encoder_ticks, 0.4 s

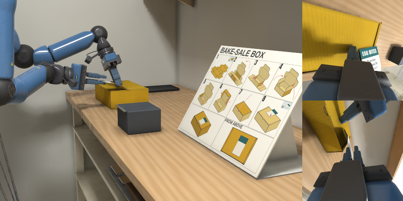R joints -41 -18 116 -74 -61 -15, 474 -125 981, 94 -30 -17, 17 -6 98, 12. L joints -23 29 83 18 -94 7, 587 -73 949, 14 -40 -91, -36 -87 33, 0. Torso joints 706. Base. Camera -344 -1370 1196, 64 74 -20, 76 -65 -1
1587,1843,3368,1210,1357,1878,12,1790,2376,2989,2257,979,2129,0,706,0,0,2048

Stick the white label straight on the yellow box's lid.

1598,1829,3392,1218,1366,1863,25,1800,2347,3063,2259,954,2126,15,705,0,0,2048
